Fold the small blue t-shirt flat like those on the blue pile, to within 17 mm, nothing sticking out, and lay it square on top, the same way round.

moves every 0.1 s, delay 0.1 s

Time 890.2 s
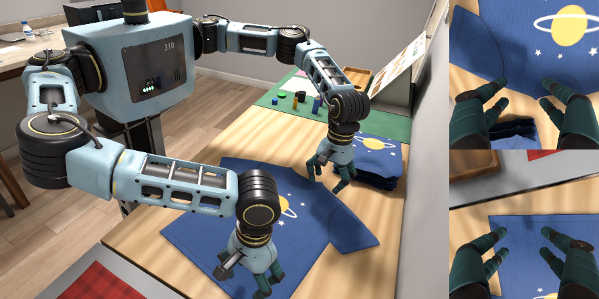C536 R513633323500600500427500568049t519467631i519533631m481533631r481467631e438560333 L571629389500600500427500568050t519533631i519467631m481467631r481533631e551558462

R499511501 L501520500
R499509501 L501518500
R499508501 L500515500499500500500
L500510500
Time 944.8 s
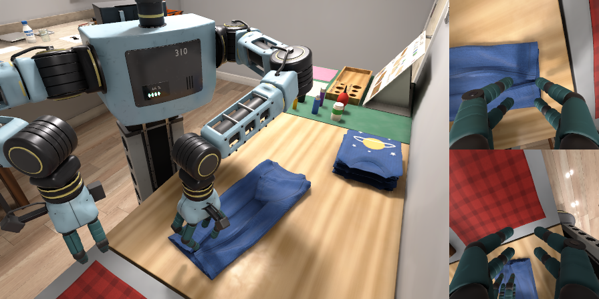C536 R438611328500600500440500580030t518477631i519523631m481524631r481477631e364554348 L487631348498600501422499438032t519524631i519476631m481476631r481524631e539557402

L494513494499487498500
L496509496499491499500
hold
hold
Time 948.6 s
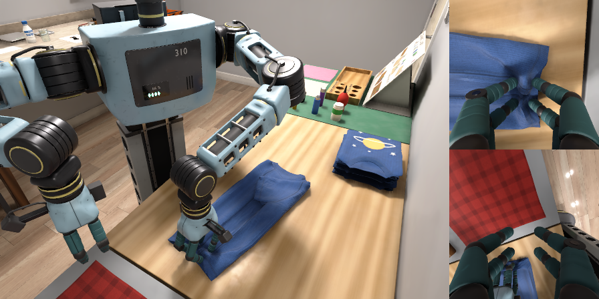C536 R438611329500600500440500580030t518477631i519523631m481524631r481477631e364554348 L487642347500600500432500426013t519516629i519487628m481487628r481511628e535563401

Lt500498500i500503500m500505499r500495499
Lt500500502i500499502m500502501r500499501
L500501501i500498502m500500501r500500501
L500502501t500501501i500497502m500499501r500501501
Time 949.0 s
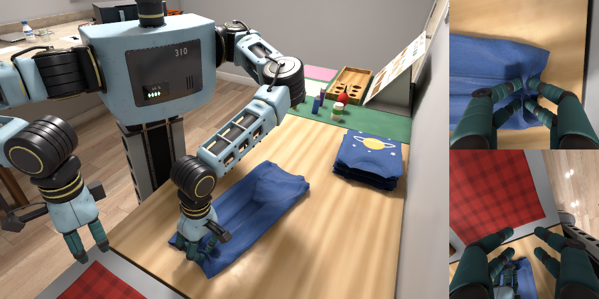C536 R438611329500600500440500580030t518477631i519523631m481524631r481477631e364554348 L486642347500600500432500426006t519513629i519490628m481489629r481510629e535563401

Lt500501501m500498501r500501501
Li500497501r500502501
Lt500502501i500497502m500497502r500502502
Li500496502r500503502
Lt500503501i500495502m500496502r500504502
Lt500504501i500493502m500495501r500506501
Li500493502m500494501r500507501
L501502502t500504501i500492502m500494501r500507501
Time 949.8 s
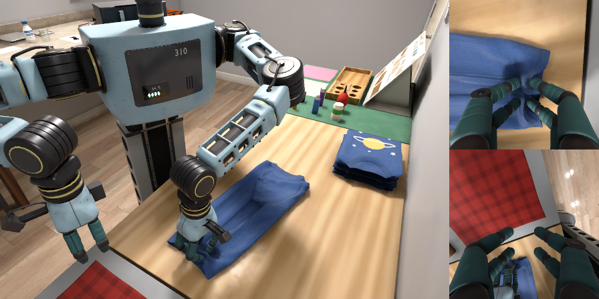C536 R438611329500600500440500580030t518477631i519523631m481524631r481477631e364554348 L486642347500600500432500426012t519516630i519488629m481487630r481513630e535563401

Li500492502m500494502r500506501
Lt500499500i500500501m500501500r500498500
Lt500494498i500508498m500509498r500489497
Lt500489496i500516494m500517494r500481493
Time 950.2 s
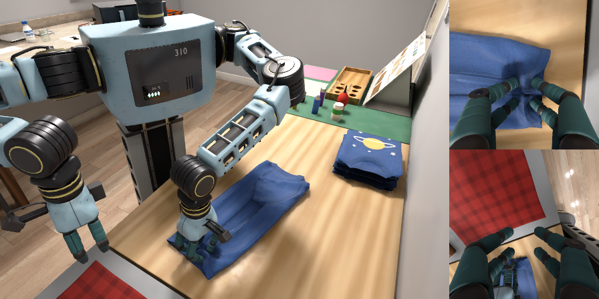C536 R438611329500600500440500580030t518477631i519523631m481524631r481477631e364554348 L486642347500600500432500426012t519515630i519487630m481486630r481514630e535563401

L500501501t500488495i500518492m500519492r500480491
L500501501t500487495i500519491m500520490r500480490
Lt500489496i500515493m500517492r500483492
Lt500483492i500524486m500525485r500475485
L500502501t500483491i500525485m500526484r500473484
Lt500483492m500526485r500474485
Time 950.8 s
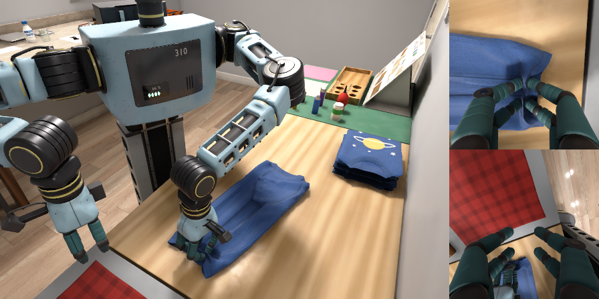C536 R438611329500600500440500580030t518477631i519523631m481524631r481477631e364554348 L486643347500600500432500426001t518511629i519493628m481491629r481508629e535563401

Lt500484492i500523486m500525485r500475485
Li500523487m500524486r500476486
Lt500485493i500522488m500524487
Lt500479488i500530479m500532478r500469478
Lt500477487i500532477m500534476r500467476
Li500532476r500466475
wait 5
L500501501
hold
hold
hold
hold
L500499501
L500498501
L500496501500501499500
L500493502
L500489502501501499500
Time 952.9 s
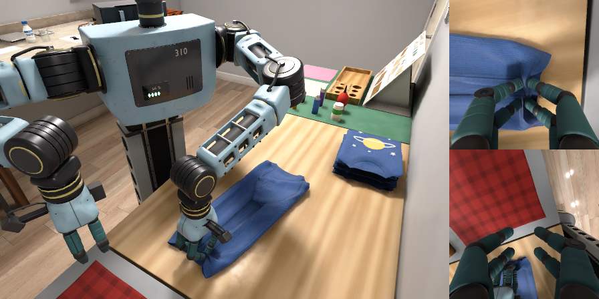C536 R438611329500600500440500580030t518477631i519523631m481524631r481477631e364554348 L486642347500600500432500427001t518511629i519494628m481491629r481508629e535563401

L500486502501500498500
L501483502502500498500
L502482503502500498500
L503481504502500498500
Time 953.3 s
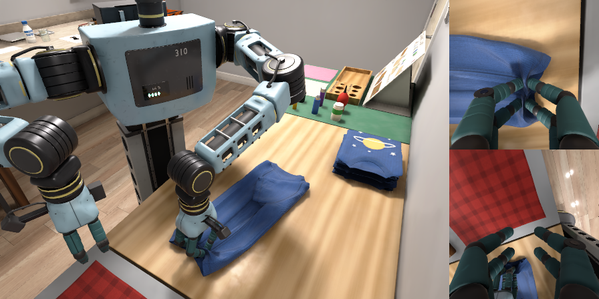C536 R438611329500600500440500580030t518477631i519523631m481524631r481477631e364554348 L486638347502600501432502427001t518511629i519494628m481491629r481508629e535560400

L503480504502500498500m500534475
L503480505503500498500
L504481505503500498500
L504483505503500498500
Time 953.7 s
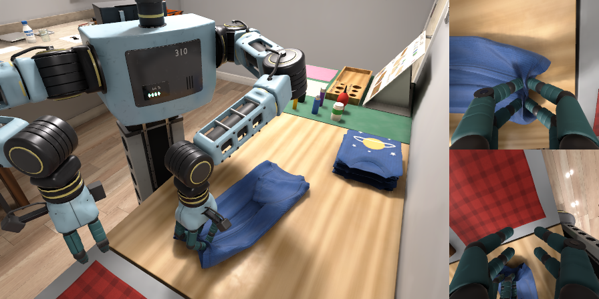C536 R438611329500600500440500580030t518477631i519523631m481524631r481477631e364554348 L487633348504600504432505427001t518511629i519493628m481491629r481508629e535557401

L503487504
L502492503501500499500
hold
hold
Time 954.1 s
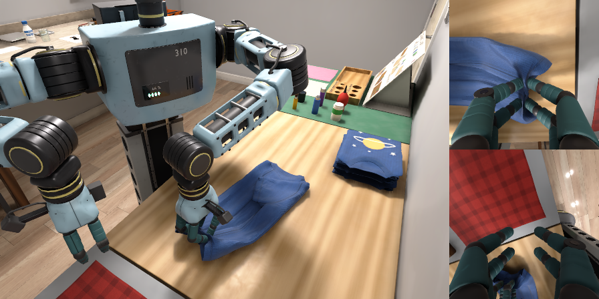C536 R438611329500600500440500580030t518477631i519523631m481524631r481477631e364554348 L488628349506600506432508427001t518510629i519493628m481491629r481508629e535555401

hold
L500500502
L500499502
L502495504500500499500
L504489506
L507485508501500499500
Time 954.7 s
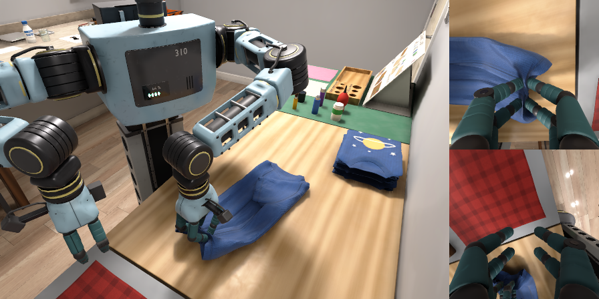C536 R438611329500600500440500580030t518477631i519523631m481524631r481477631e364554348 L488628349506600506432509427001t518510629i519493628m481491629r481508629e535555401

L508482509
L509482511
L510481512
L512481513
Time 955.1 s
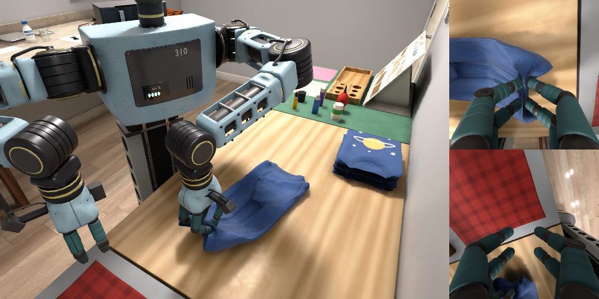C536 R438611329500600500440500580030t518477631i519523631m481524631r481477631e364554348 L491622352507600507432510427001t518510629i519493628m481491629r481508629e539551403

L513480515
L514481516
L515481518
L517481520
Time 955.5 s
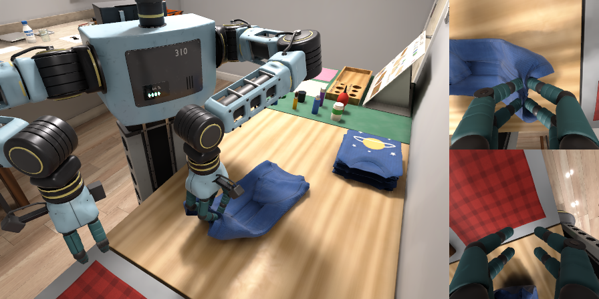C536 R438611329500600500440500580030t518477631i519523631m481524631r481477631e364554348 L495616356507600507432510427001t518510629i519493628m481491629r481508629e545547406

L520481522499500501500
L522482525
L524483526498500502500
L524485528497500503500
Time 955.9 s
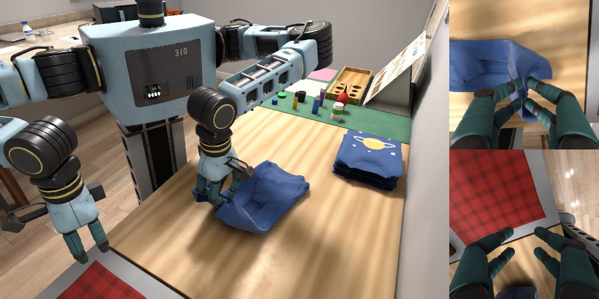C536 R438611329500600500440500580030t518477631i519523631m481524631r481477631e364554348 L500611361506600506432508427001t518510629i519493628m481491629r481508629e551545411

L525487528496500504500
L525491528496500504500
L526493528495500505500
L526495528494500506500
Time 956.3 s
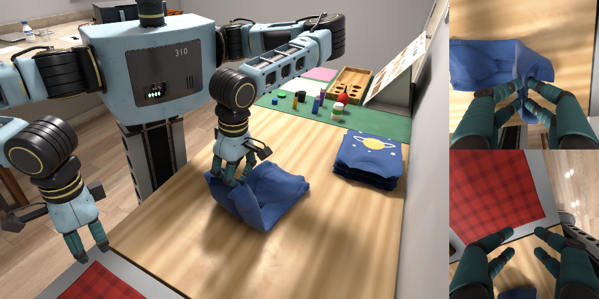C536 R438611329500600500440500580030t518477631i519523631m481524631r481477631e364554348 L507607370503600502432503427001t518511629i519493628m481491629r481508629e561543422

L526496529494500507500
L526498529493500507500
L525499529492500508500
L525501528492500508500e521509559
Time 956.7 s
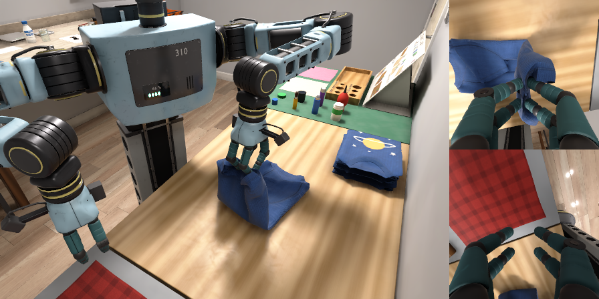C536 R438611329500600500440500580030t518477631i519523631m481524631r481477631e364554348 L515606378496600495432493427001t518511629i519494628m481491629r481508629e570544436

L525504528492500508500
L525508528492500508500
L524513528491500509500
L523516527491500509500
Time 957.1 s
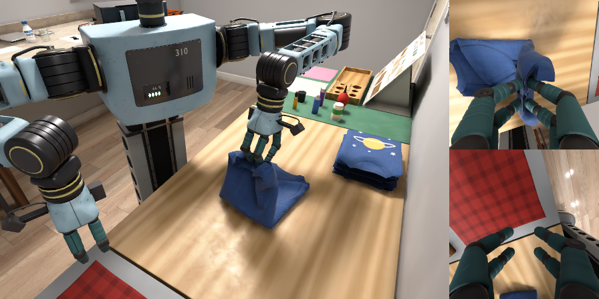C536 R438611329500600500440500580030t518477631i519523631m481524631r481477631e364554348 L524607387486598484433479429001t518511629i519494628m481491629r481508629e577550460

L522518526491500508500
L521519524491500508500
L519520522492500507500
L518521520492500507500
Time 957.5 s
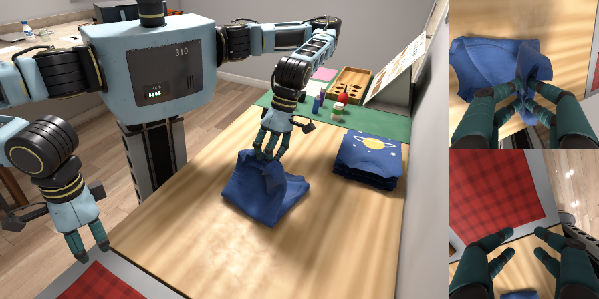C536 R438611329500600500440500580030t518477631i519523631m481524631r481477631e364554348 L530612394478594476435467431001t518511629i519494628m481492629r481509629e576554475

L517521519493500507500
L515522517493500507500m500533476
L513521516493500506500t500476486
L512520513494500505500
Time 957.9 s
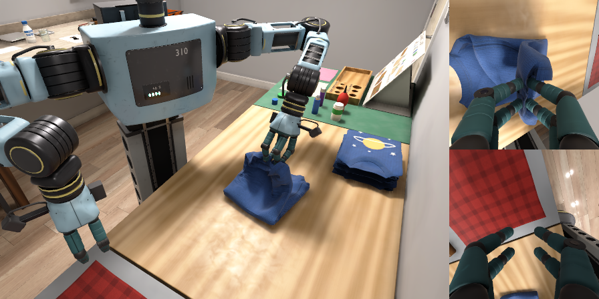C536 R438611329500600500440500580030t518477631i519523631m481524631r481477631e364554348 L536620400470589467439455435001t518511629i519494628m481492628r481509629e571559492

L510519512495500504500
L508517510495500504500
L507515509496499504500r500465474
L506514508496499503500
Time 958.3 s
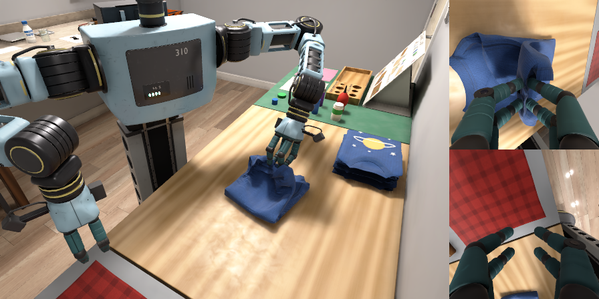C536 R438611329500600500440500580030t518477631i519523631m481524631r481477631e364554348 L539625403466586463441449437001t518511629i519494628m481492628r481509629e569559497

L506512506497500503500
L504511505497500502500
L503510505498500502500
L502509504498500502500
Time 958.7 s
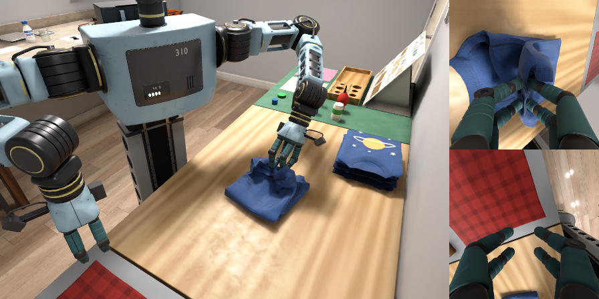C536 R438611329500600500440500580030t518477631i519523631m481524631r481477631e364554348 L540629405463584460443445439001t518511629i519494628m481492628r481509629e567560499

L502508503
hold
L500503502
hold
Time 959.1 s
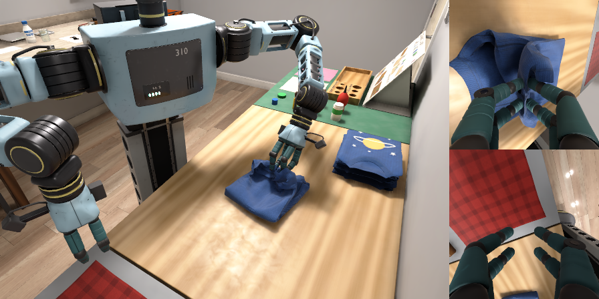C536 R438611329500600500440500580030t518477631i519523631m481524631r481477631e364554348 L541632405461582458444443440001t518511629i519494628m481492628r481509630e567560500

hold
hold
L501500501498500502500
L502501502496500503500
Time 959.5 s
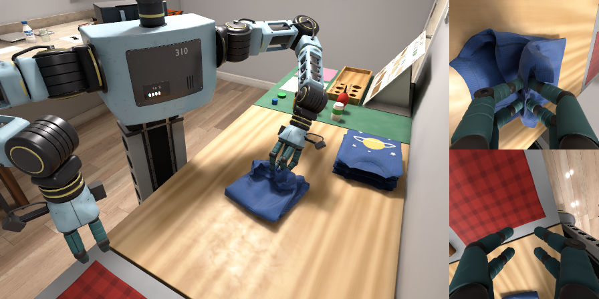C536 R438611329500600500440500580030t518477631i519523631m481524631r481477631e364554348 L541632406461582458444443440001t518511629i519494628m481492628r481509630e567560500

L504502504495500505500
L505503506495500505500
L506504508494500505500
L507504508494500505500
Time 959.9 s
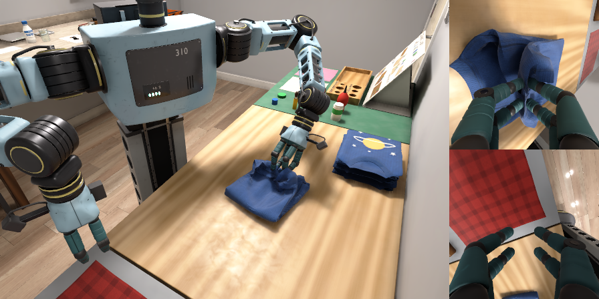C536 R438611329500600500440500580030t518477631i519523631m481524631r481477631e364554348 L543633407457577454447437443001t518511629i519494628m481492628r481509630e565560502

L507504509494500506500
L508504508494500506500
L507504508494500505500
L507504507494500505500
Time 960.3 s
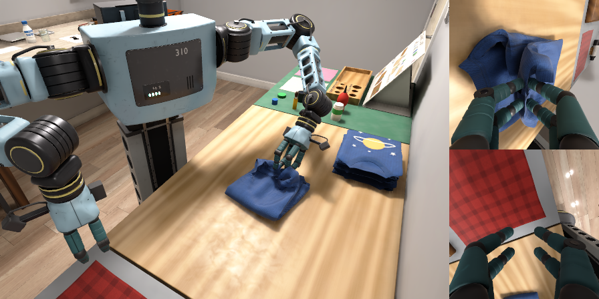C536 R438611329500600500440500580030t518477631i519523631m481524631r481477631e364554348 L545634409452572449451430448001t518511629i519494628m481493628r481509630e564560505

L506504506495500504500
L505503506496499503500
L504502504
hold
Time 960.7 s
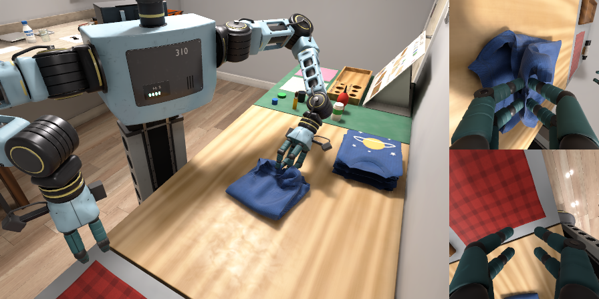C536 R438611329500600500440500580030t518477631i519523631m481524631r481477631e364554348 L547635411450568446454426451001t518511629i519494628m481493628r481509630e563560506

L501500502499500501500
L500500501
hold
hold
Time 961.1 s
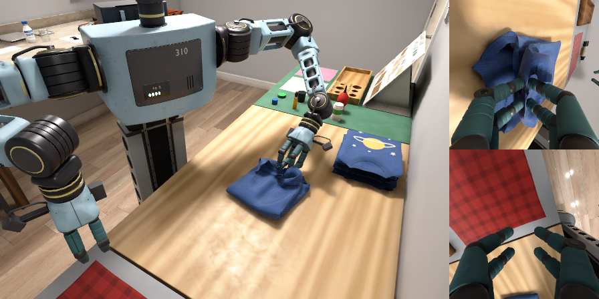C536 R438611329500600500440500580030t518477631i519523631m481524631r481477631e364554348 L547635411450567445455425451001t518511629i519494628m481493628r481509630e563560506

hold
hold
hold
hold
L498500500
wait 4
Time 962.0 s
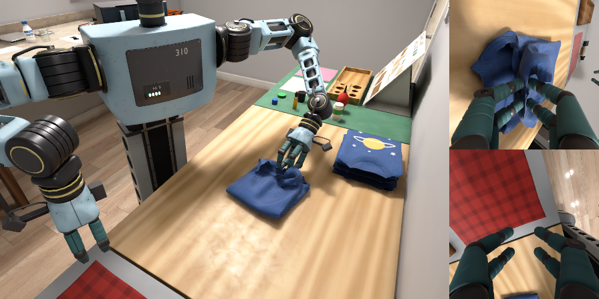C536 R438611329500600500440500580030t518477631i519523631m481524631r481477631e364554348 L547636411449566445455425451001t518511629i519494628m481493628r481509630e563560506

L500499502501500500500t500479488i500528481m500529480r500468477
Lt500491495i500512493m500513492r500484490
L500499502502501499500t500506501i500491502m500492501r500505500
L500499501502501498500t500512502i500483503m500484503r500514501
L500498501503500497500t500513502i500481504m500483503r500516502
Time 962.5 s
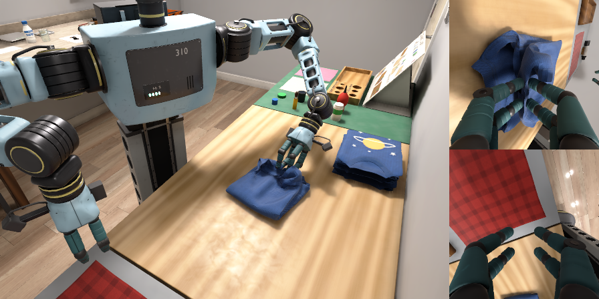C536 R438611329500600500440500580030t518477631i519523631m481524631r481477631e364554348 L547635411449567446454426451006t518514629i519491628m481490628r481510629e563560506

L501498501504500496500t500509501i500487502m500488502r500512501
L501497502505500495500t500502501i500495501m500496501r500505501
L501498503506500495500r500501500
L502498504507500493500t500499500i500502500m500501500r500499500
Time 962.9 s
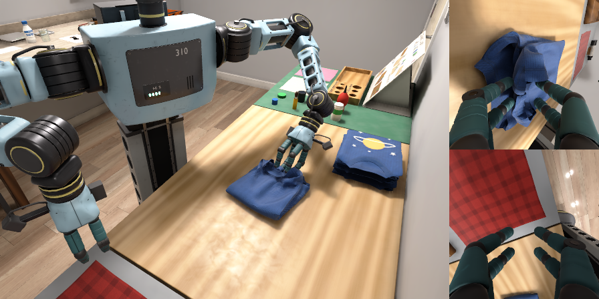C536 R438611329500600500440500580030t518477631i519523631m481524631r481477631e364554348 L547635411452572449451430447031t518524631i519476631m481476631r481524631e563559506

L504498506508500492500t500495498i500508498m500508498r500492498
L506498507509500491500t500494498i500510498m500510498r500490498
L507499509511500490500t500496499i500506499m500507499r500493499
L509498510512500489500m500502500r500498500
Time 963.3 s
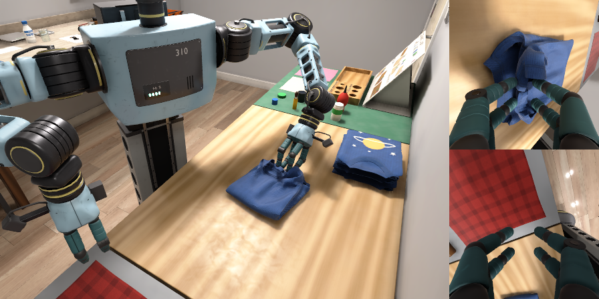C536 R438611329500600500440500580030t518477631i519523631m481524631r481477631e364554348 L549635413459580456446440442019t518519630i519483630m481483630r481517630e563559506

L510498511513500487500
L511497512514500487500t500505501i500493501m500492501r500507501
L511496513514500486500
L511494513514500486500m500494501r500506501
